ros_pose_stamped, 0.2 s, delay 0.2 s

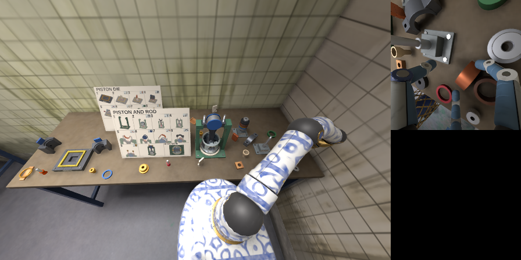R 373 -420 45, 20 46 -86, -35 -79 -50, 84, tips 0 -50 147, 43 25 147, -43 25 147. Base. Camera 16 144 752, 63 -5 -77, -8 -100 0
pose: {position: {x: 0.3729, y: -0.4201, z: 0.0449}, orientation: {x: -0.944, y: 0.201, z: -0.052, w: 0.255}}
gripper: {position: 0.0844}
thumb: {thumb_x: 0.0000, thumb_y: -0.0505, thumb_z: 0.1467}
index: {index_x: 0.0435, index_y: 0.0250, index_z: 0.1468}
middle: {middle_x: -0.0433, middle_y: 0.0251, middle_z: 0.1468}
base: {forward: 0.0000, left: 0.0000, turn_left: 0.000}

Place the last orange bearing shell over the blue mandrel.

pose: {position: {x: 0.3745, y: -0.4162, z: 0.0297}, orientation: {x: -0.945, y: 0.201, z: -0.053, w: 0.254}}
gripper: {position: 0.0845}
thumb: {thumb_x: 0.0000, thumb_y: -0.0504, thumb_z: 0.1467}
index: {index_x: 0.0437, index_y: 0.0252, index_z: 0.1469}
middle: {middle_x: -0.0436, middle_y: 0.0252, middle_z: 0.1468}
base: {forward: -0.0001, left: 0.0001, turn_left: 0.000}
